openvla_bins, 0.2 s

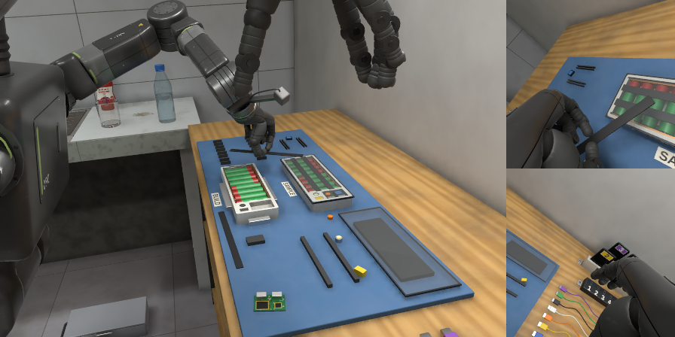R 47 -80 339, 5 91 41, 98 -13 17, 96, tips 15 -12 123, 21 106 124, 4 106 125, -13 107 122, -28 104 102. L 29 -33 918, 10 89 44, -40 44 -81, 1, tips 17 -34 106, 18 -57 108, 7 -44 68, -10 -41 61, -21 -40 55. Base. Camera 407, -5 -91 -41

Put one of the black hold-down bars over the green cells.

128 128 128 128 128 128 255 128 128 128 128 128 128 128 128 128 128 128 128 128 128 128 125 132 119 131 156 137 0 128 128 128 128 128 128 128 128 128 128 128 128 128 128 128 128 128 128
